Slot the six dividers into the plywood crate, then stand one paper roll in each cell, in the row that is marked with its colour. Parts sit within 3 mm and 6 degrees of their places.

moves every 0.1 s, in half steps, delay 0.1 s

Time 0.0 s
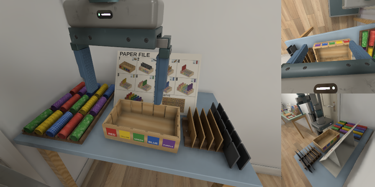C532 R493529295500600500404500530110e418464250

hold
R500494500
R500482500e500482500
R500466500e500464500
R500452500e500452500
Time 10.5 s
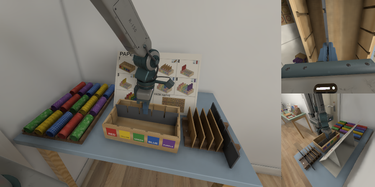C532 R506591355500600500477500403003e463467315

R500510500
R500506500
hold
R500500500500500500500
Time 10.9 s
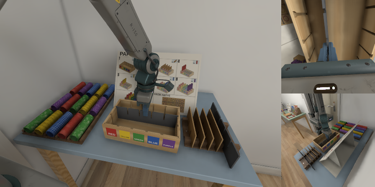C532 R506593355500600500477500403003e464468316

hold
hold
R500500500500500500515
hold
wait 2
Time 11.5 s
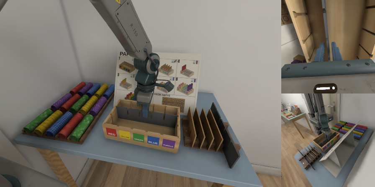C532 R506593355500600500477500403018e464468316

R500494500
R500484500
R502464499
R504444499e476476481
R522432495500504500500
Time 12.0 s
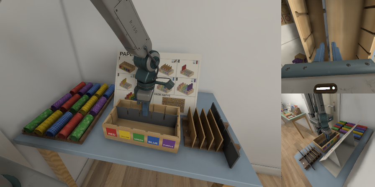C532 R506588355500600500477500403018e461465313

R548430488500510500500
R577440479500528500500
R591458474498550501500
R596476473498566501500
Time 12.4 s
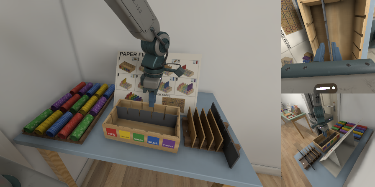C532 R517575352500600500464500407018e463463309

R597488475500574500500
R599494474500576500500
R599498474500574500500
R600500475500574500500
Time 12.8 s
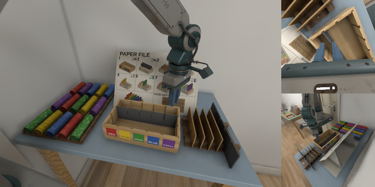C532 R536572346499600500423499436018e471470312

R598502474500574500500e548552519
R599504474500574500500
R598504474499574498500
R600508472499568498500
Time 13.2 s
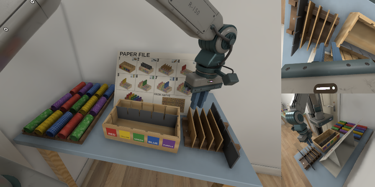C532 R558573340499600499401499490018e482481315

R604516471502556499500
R591526477502536499500
R565534481500516500500
R535532491
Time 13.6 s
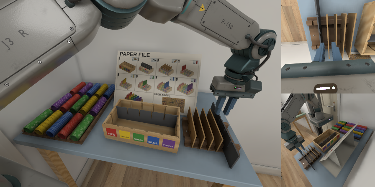C532 R575576336499600499402500518018e495497313

R516524497
R504514499
hold
hold
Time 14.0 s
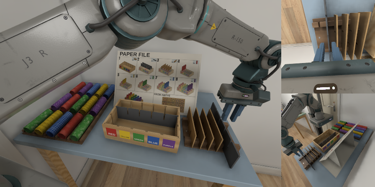C532 R578581335499600499402499518018e497500312

hold
hold
R501504502
R501510504
R502520509
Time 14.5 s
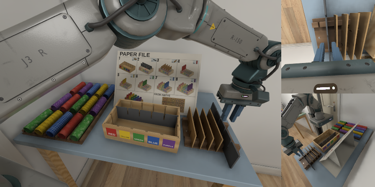C532 R578582335499600499402500518018e497500312

R502526511
R502534511
R502538509
R500538506
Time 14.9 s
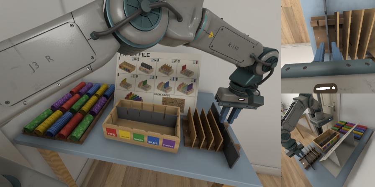C532 R579587337500600499402500518018e498505313

R498530501
R500522500
R500514500
hold
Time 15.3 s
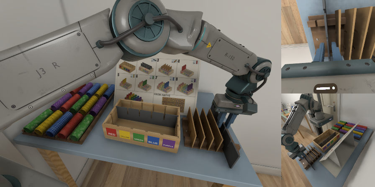C532 R579593337499600499402500517018e499507314

hold
hold
R500500500
hold
R500500500500500500482
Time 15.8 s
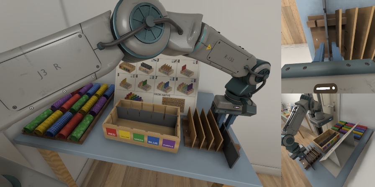C532 R579593337500600499402500518018e499507314

hold
hold
hold
R500494500
R500482500
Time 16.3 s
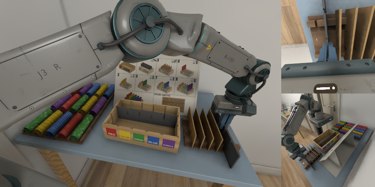C532 R579593337499600499402500518003e499507314

R500458500
R497434500
R487410500e473448499
R469392500e459428504
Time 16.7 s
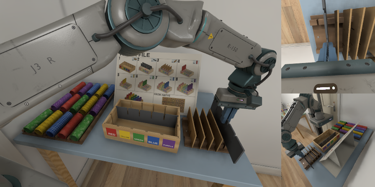C532 R578581337500600500402500518003e497501313

R444392503500490500500
R419410504500470500500
R400440504500450500500
R389466506500436500500
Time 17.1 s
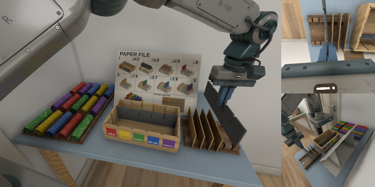C532 R563563338500600500400500499003e483481313

R386486505498428501500
R389498506498426501500
R389508506498426501500
R390514504500426500500
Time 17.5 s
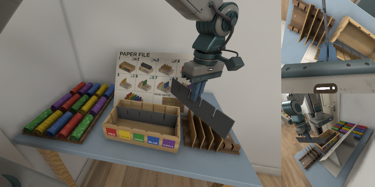C532 R541562339500600500413500451003e468466308

R389516506500426500500
R389516506500426500500
R389516506500428500500
R389516506498430501500
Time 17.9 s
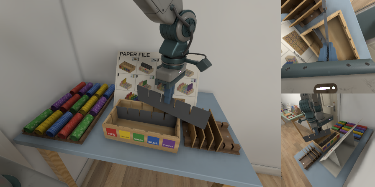C532 R519566341501600500449500414003e458457302

R403520504498442501500
R429524503500464500500e473488497
R459524501501484502500
R482518500
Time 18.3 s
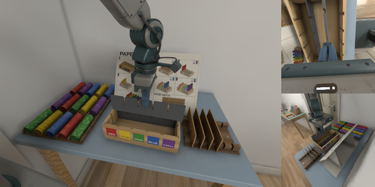C532 R503570342501600500476500403003e452454300

R494512500
hold
hold
hold
R500504500
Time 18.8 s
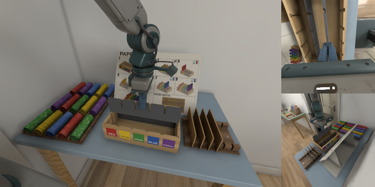C532 R503572342500600500476500403003e452454301

R500510500
R500518500
R500520500499500498500
R500522500
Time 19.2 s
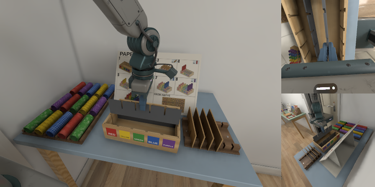C532 R503575342500600500476500403003e454455302

R498524501
R500530500
R500536500
R500544500
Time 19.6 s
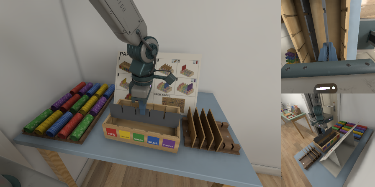C532 R503581342500600500476500403003e456457305

R500548500
R500546500
R500540500
R500528500
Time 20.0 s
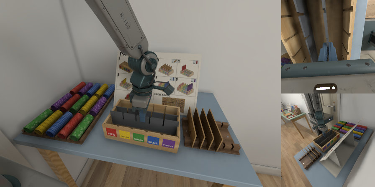C532 R502590342500600499477500403003e461462309

R500518500
R500510500
hold
R500502500
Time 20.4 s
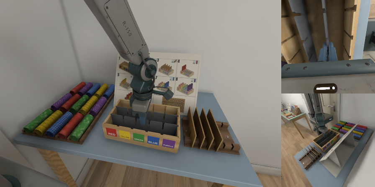C532 R502593342500600500476500403003e462463310

hold
hold
R500500500500500500515
hold
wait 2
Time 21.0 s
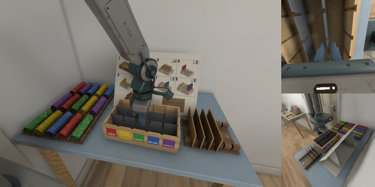C532 R502593342500600500476500403018e462463310

R500494500
R500484500
R500464500
R504444499
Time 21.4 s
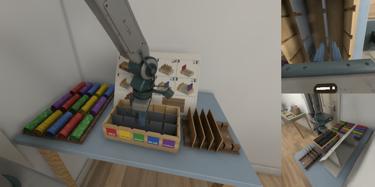C532 R502590342500600500476500403018e461461309

R521434497500502500500
R549436495500508500500
R574452494500526500500e509502495
R593470494500550500500e522518513
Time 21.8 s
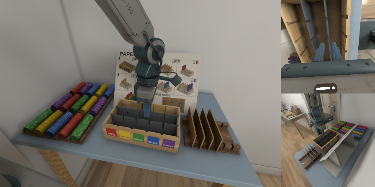C532 R513577341500600500465500406018e459458304

R598488495498566501500
R601498492500574500500
R600504491500574500500
R598508492500574500500
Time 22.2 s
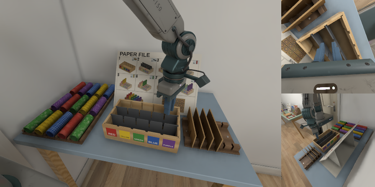C532 R531576339500600500428500431018e467465309

R598512495500574500500
R598516495502576499500
R597514493502574499500
R596514492500574500500
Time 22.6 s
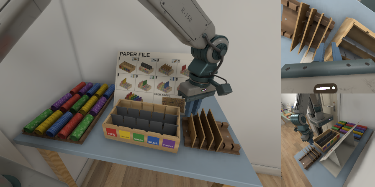C532 R553579338500600500402499482018e478477314

R591514493500566500500
R585514495499554498500
R570510495499536498500
R549508495502520499500
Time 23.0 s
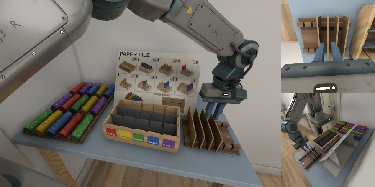C532 R569581336499600499401499516018e489491316

R527504498
hold
R501500502
Re497502508
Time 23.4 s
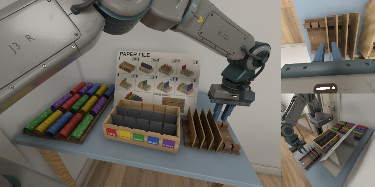C532 R571582336500600500402500518018e491494315

hold
hold
R500506500
R503512500
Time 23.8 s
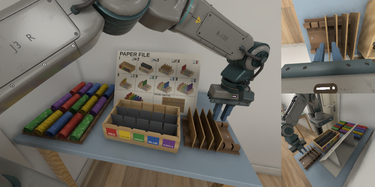C532 R571582336500600500402500518018e491494316

R501526502
R501536502
R498544501
R500540500
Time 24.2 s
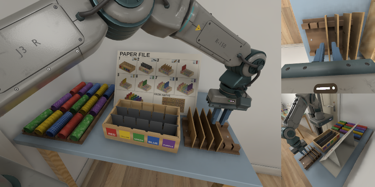C532 R571589337500600500402500518018e492497316

R500532500
R500520500
hold
R500502500
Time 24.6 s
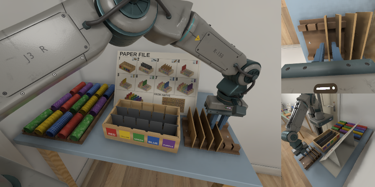C532 R571593337500600500402500518018e493500317

hold
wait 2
R498500501500500500482
hold
hold
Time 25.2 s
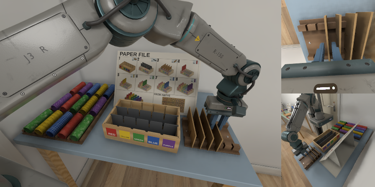C532 R571593337500600500402500518003e493500317

hold
R500494500
R500482500
R500458500
R497432500
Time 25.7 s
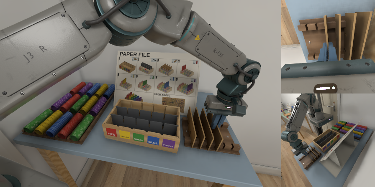C532 R571590337500600500402500518003e493498317

R486408502
R466392503498502501500
R438392508
R410410514e415410505
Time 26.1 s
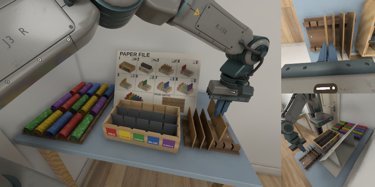C532 R565570337500600500402500519003e484484315

R387436518500502500500
R374460521
R368478521498502501500
R365494521498502501500
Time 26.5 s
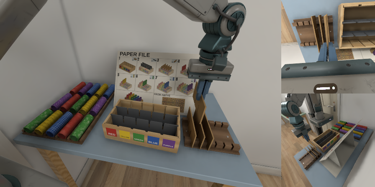C532 R544561341500600500402500520003e465467315

R364504522
R364510519498502501500
R367512519498504501500
R365512521e424468478
